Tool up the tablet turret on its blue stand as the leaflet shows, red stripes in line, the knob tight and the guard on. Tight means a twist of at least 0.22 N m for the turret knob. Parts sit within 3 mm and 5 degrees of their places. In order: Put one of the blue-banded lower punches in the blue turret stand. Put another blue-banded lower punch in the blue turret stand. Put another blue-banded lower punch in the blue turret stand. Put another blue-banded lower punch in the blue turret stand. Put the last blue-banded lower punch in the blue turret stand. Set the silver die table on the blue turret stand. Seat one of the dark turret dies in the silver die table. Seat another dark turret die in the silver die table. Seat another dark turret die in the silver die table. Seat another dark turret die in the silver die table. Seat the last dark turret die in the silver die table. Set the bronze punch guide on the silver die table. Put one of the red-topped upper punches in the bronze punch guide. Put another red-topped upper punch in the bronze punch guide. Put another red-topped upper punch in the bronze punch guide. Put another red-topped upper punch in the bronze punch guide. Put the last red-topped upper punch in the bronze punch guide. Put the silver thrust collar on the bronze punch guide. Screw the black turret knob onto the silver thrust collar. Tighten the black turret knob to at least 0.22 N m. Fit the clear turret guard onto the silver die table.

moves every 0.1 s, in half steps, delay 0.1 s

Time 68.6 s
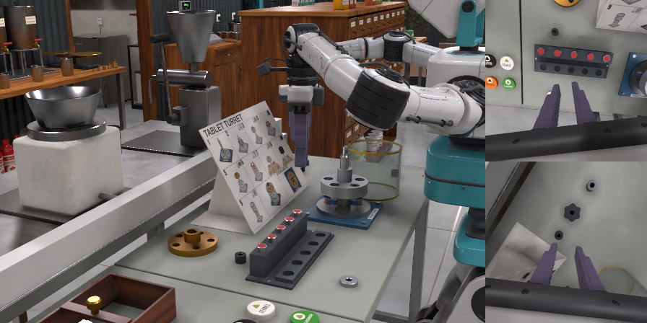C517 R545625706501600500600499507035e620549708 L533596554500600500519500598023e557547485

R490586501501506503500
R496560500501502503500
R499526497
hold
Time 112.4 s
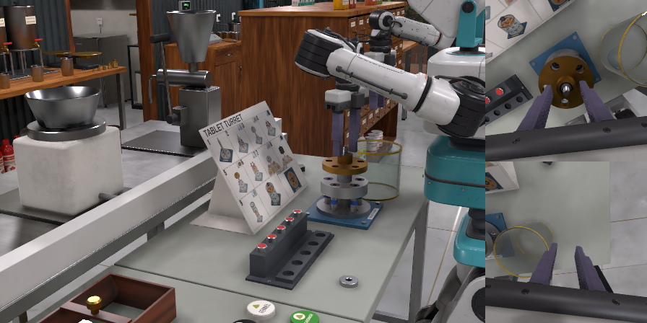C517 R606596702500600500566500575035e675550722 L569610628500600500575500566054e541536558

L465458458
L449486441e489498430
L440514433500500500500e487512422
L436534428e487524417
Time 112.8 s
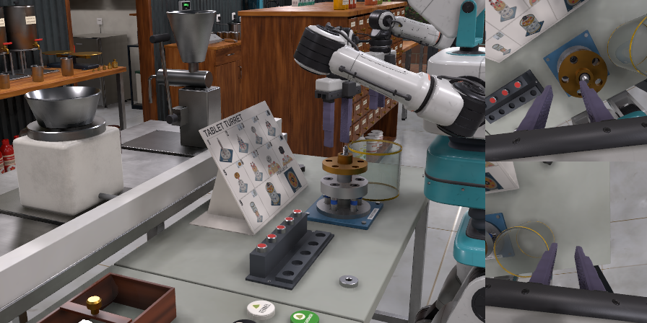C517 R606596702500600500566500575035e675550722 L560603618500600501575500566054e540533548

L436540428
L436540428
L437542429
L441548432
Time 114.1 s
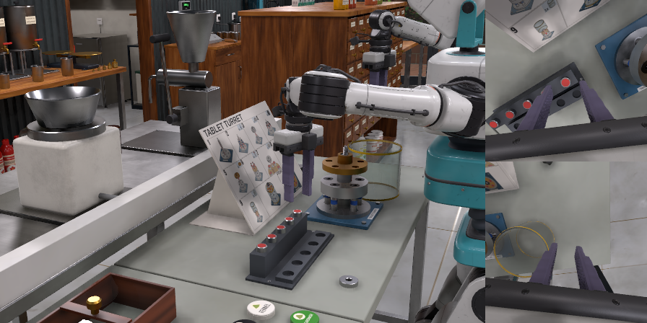C517 R606596702500600500566500575035e675551722 L534629589500600500575500566054e538550515

L498546499
L498556499
L500546500
L500528500
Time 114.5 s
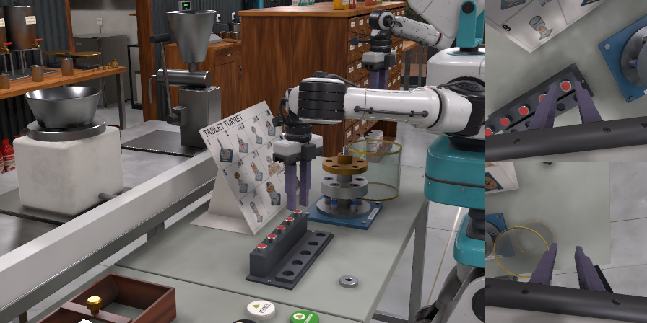C517 R606596702500600500566500575035e675551722 L534636589500600500575500566034e538554515

hold
hold
L500500500499498502466
hold
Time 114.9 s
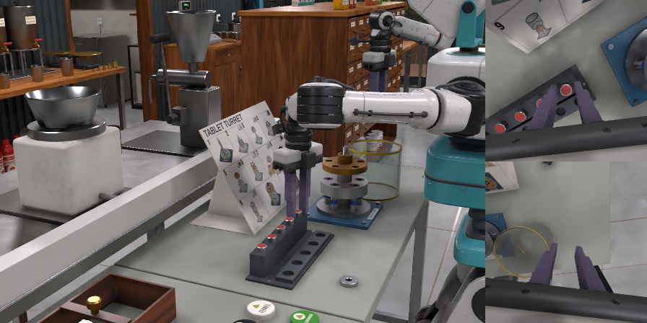C517 R606596702500600500566500575035e675551722 L534640589500600500575500566034e537556516

L500500500500500500500
hold
hold
hold
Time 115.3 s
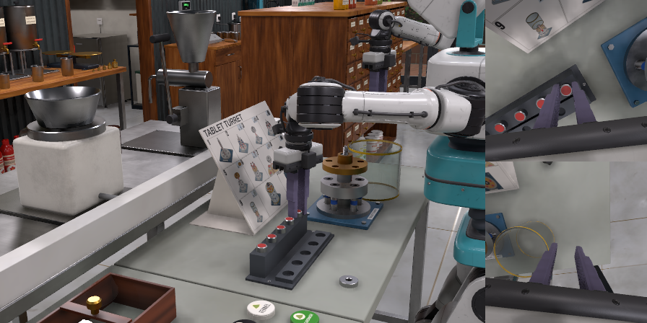C517 R606596702500600500566500575035e675551722 L534640589500600500575500566023e537556516

L500476500
L500452500
L501426503e507464497
L506410506e507456500
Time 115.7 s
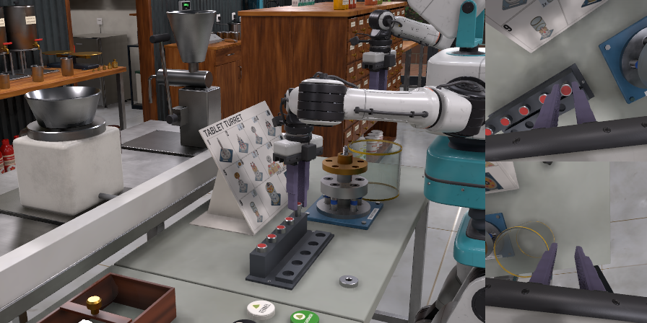C517 R606596702500600500566500575035e675551722 L534633589500600500575500566023e538554515

L515404521498504499500e503456518
L528410538498508499500e500456535
L540424557500510500500
L551440570500512500500
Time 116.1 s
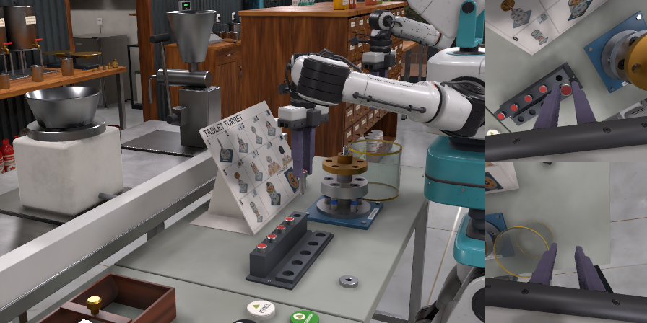C517 R606596702500600500566500575035e675550722 L538613595500600500577501563023e539544519

L558452577500514500500
L561458581500514500500
L558460582500514500500e508466587
L558460582501514498500e516466586
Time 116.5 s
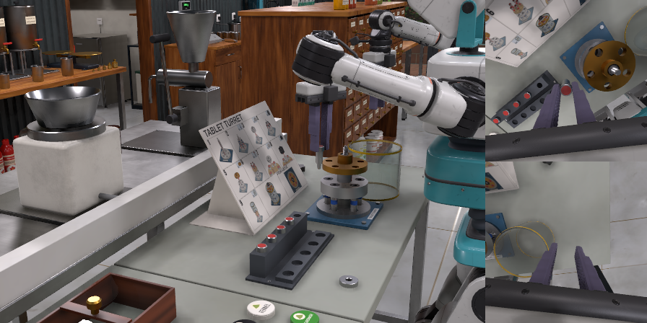C517 R606596702500600500566500575035e675550722 L551603612499600499584501555023e538537536

L560462583503512499500e521472585
L561466581503512499500e525480585
L558484577502512501500e527488584
L553508571502510501500e524500576
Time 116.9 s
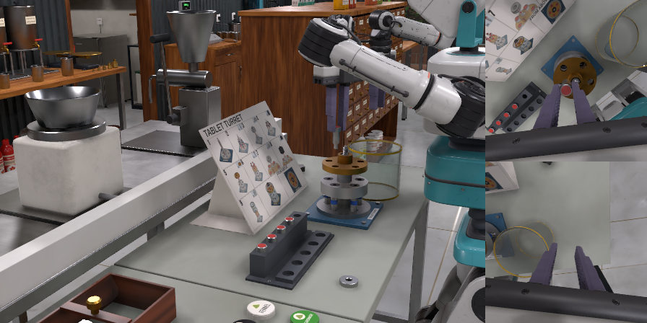C517 R606596702500600500566500575035e675550722 L565595630500600499588501547023e543531556

L536534549501506498500e513514552
L516550524501504498500e501522526
L505536508
L502512501
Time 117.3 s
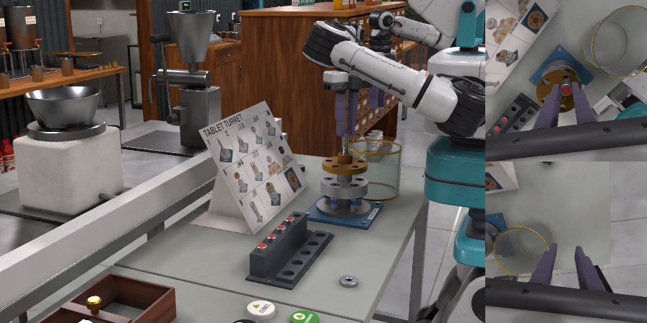C517 R606596702500600500566500575035e675550722 L571603639500600499591500542023e546533568

hold
hold
L497510501
L497522501
L498528499
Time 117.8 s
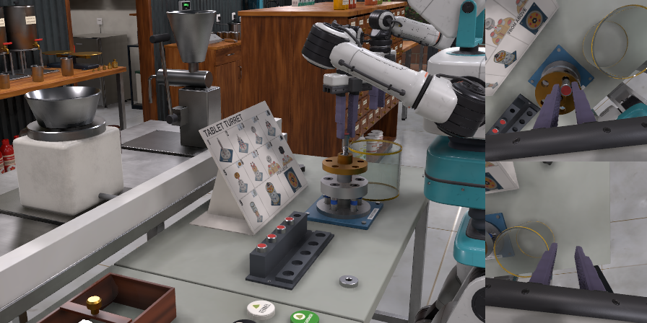C517 R606596702500600500566500575035e675550722 L571604639500600500591500542023e546534568

L500530500
L500534500
L500538500
L500538500
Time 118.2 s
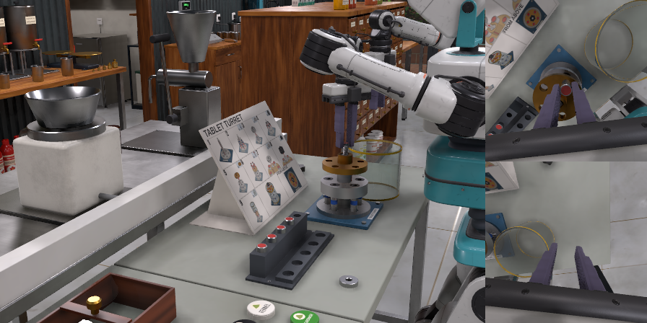C517 R606596702500600500566500575035e675550722 L571611639500600500591500543023e545537569

L500532500
L500518500
hold
L500500500
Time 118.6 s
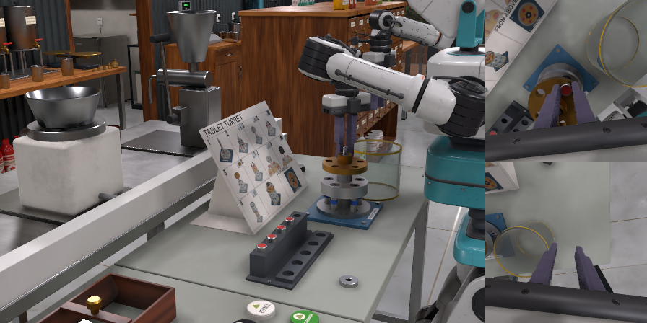C517 R606596702500600500566500575035e675550722 L571617639500600500591500542023e544541570

hold
L500500500500500500511
hold
hold
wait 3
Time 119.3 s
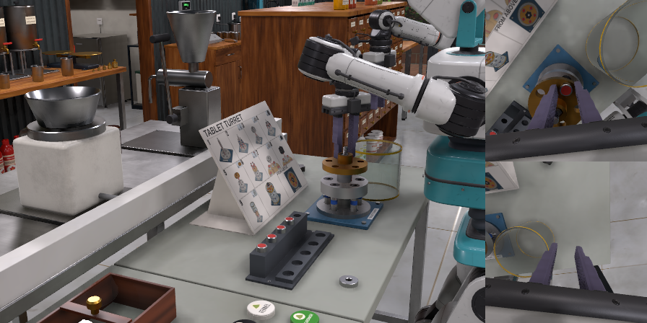C517 R606596702500600500566500575035e675550722 L571617639500600500591500542034e544541570

L500498500
L500480500
L497460498e505476491
L481452489500496500500e502470478
L464454478500494500500
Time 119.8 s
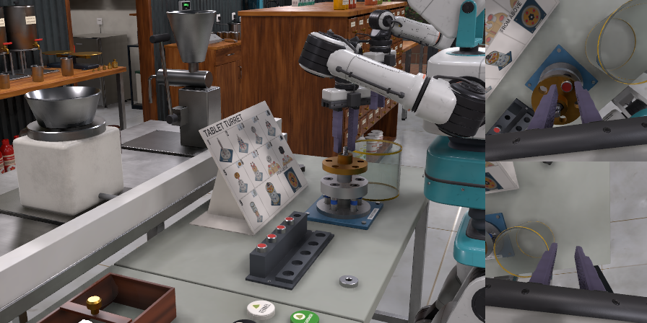C517 R606596702500600500566500575035e675550722 L570612638500600500590500543034e544538569

L455474473500492500500
L452496471500490500500
L448514459500484500500
L442520446500480500500
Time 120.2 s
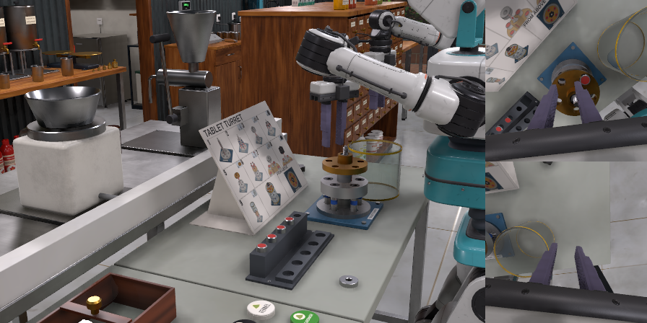C517 R606596702500600500566500575035e675550722 L560608632500600500587500549034e542536561

L442524430500476500500
L444526419499474502500e485508416
L449528413497474501500e492508413
L453526411498474499500e496512409
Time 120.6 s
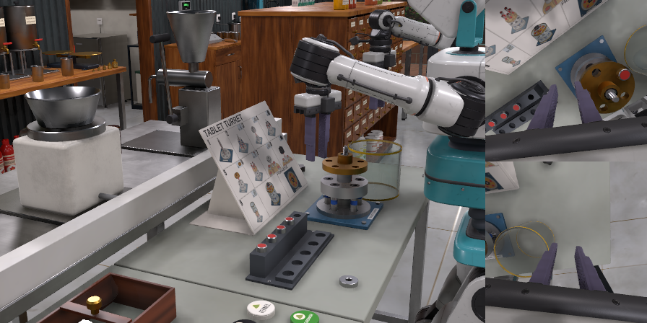C517 R606596702500600500566500575035e675550722 L547613617499600501576500564034e538539544

L455526408500474500500
L455526408500474500500
L457528409498472499500
L459530410497474501500
